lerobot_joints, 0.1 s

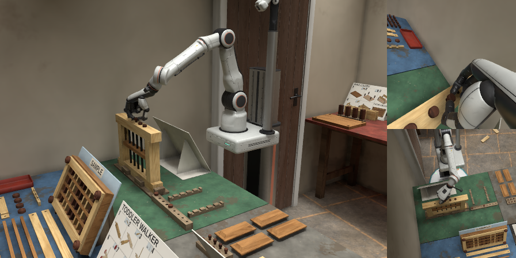R joints 0 8 112 144 -56 -74, 619 -126 1092, 4 -8 -100, 50 -86 9, 7, tips 25 45 154, 25 84 157, 9 62 96, -14 58 86, -31 57 78. Torso joints 577. Base. Camera 1351 1583 1595, -52 -81 -29, -84 54 0
{"j1.pos": 0.4, "j2.pos": 7.8, "j3.pos": 112.2, "j4.pos": 144.3, "j5.pos": -56.3, "j6.pos": -74.4, "grip.pos": 5, "thumb_x.pos": 24.8, "thumb_y.pos": 44.9, "thumb_z.pos": 154.0, "index_x.pos": 25.3, "index_y.pos": 84.2, "index_z.pos": 156.6, "middle_x.pos": 9.2, "middle_y.pos": 62.4, "middle_z.pos": 96.5, "ring_x.pos": -13.9, "ring_y.pos": 58.4, "ring_z.pos": 86.1, "little_x.pos": -30.7, "little_y.pos": 57.1, "little_z.pos": 78.1, "t1.pos": 576.6, "forward.pos": 0.0, "left.pos": 0.0, "turn_left.pos": 0.0}

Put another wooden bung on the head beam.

{"j1.pos": 0.3, "j2.pos": 7.8, "j3.pos": 112.2, "j4.pos": 144.3, "j5.pos": -56.3, "j6.pos": -74.3, "grip.pos": 0, "thumb_x.pos": 25.5, "thumb_y.pos": 48.4, "thumb_z.pos": 153.0, "index_x.pos": 25.9, "index_y.pos": 80.6, "index_z.pos": 155.2, "middle_x.pos": 9.2, "middle_y.pos": 62.4, "middle_z.pos": 96.4, "ring_x.pos": -14.0, "ring_y.pos": 58.6, "ring_z.pos": 85.7, "little_x.pos": -29.8, "little_y.pos": 56.9, "little_z.pos": 78.5, "t1.pos": 576.6, "forward.pos": 0.1, "left.pos": 0.0, "turn_left.pos": 0.0}
